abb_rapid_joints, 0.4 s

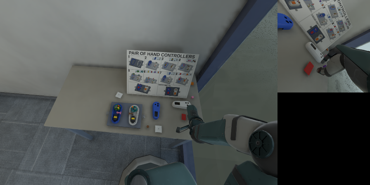R joints -59 36 133 -42 -15, 312 423 48, 28 15 -95, 32 92 24, 9, tips 15 30 125, 15 64 126, 6 44 74. Torso joints 579. Base. Head 77 60. Camera -45 238 764, 11 48 -87, 98 -22 0
MoveAbsJ [-58.6,36.2,133.5,-41.7,-15.2], vmax, fine, tool0;
g_MoveTo 9.2;
Set_thumb [14.9,29.6,124.8];
Set_index [15.5,63.5,125.7];
Set_middle [6.1,44.1,74.0];
Set_torso [579.0];
Set_base [0.0,0.0,0.0];
Set_head [77.3,60.2];

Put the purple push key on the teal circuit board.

MoveAbsJ [-57.9,36.0,130.0,-37.3,-21.7], vmax, fine, tool0;
g_MoveTo 9.5;
Set_thumb [14.7,29.6,124.8];
Set_index [14.6,64.3,125.8];
Set_middle [6.0,43.9,74.0];
